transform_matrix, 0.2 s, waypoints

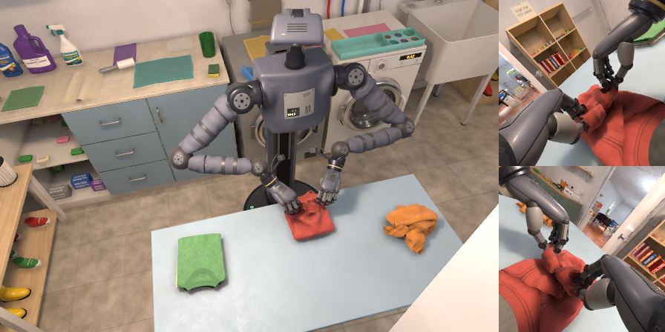R 373 -95 72, 17 25 -95, 84 46 28, 0, tips 18 44 122, 24 58 126, 4 58 126, -13 51 121, -27 52 109. L 372 21 72, 17 -25 -95, -83 48 -28, 0, tips 16 -46 121, 22 -59 125, 4 -55 125, -13 -52 122, -27 -54 109. Base. Camera 1116 -384 1237, -65 11 -75, 23 97 -6
right matrix: -0.509 0.843 0.173 0.373 0.850 0.462 0.253 -0.095 0.133 0.276 -0.952 0.072; gripper: 0.000; thumb: 0.018 0.044 0.122; index: 0.024 0.058 0.126; middle: 0.004 0.058 0.126; ring: -0.013 0.051 0.121; little: -0.027 0.052 0.109
left matrix: -0.532 -0.830 0.168 0.372 -0.837 0.484 -0.255 0.021 0.130 -0.276 -0.952 0.072; gripper: 0.000; thumb: 0.016 -0.046 0.121; index: 0.022 -0.059 0.125; middle: 0.004 -0.055 0.125; ring: -0.013 -0.052 0.122; little: -0.027 -0.054 0.109
base: 0.000 0.000 0.000

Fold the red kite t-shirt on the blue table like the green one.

right matrix: -0.516 0.839 0.171 0.362 0.846 0.469 0.254 -0.095 0.133 0.275 -0.952 0.061; gripper: 0.001; thumb: 0.019 0.068 0.110; index: 0.020 0.040 0.119; middle: 0.004 0.048 0.121; ring: -0.013 0.051 0.122
left matrix: -0.538 -0.827 0.165 0.360 -0.833 0.490 -0.257 0.021 0.131 -0.276 -0.952 0.061; thumb: 0.018 -0.067 0.111; index: 0.020 -0.041 0.118; middle: 0.004 -0.049 0.122
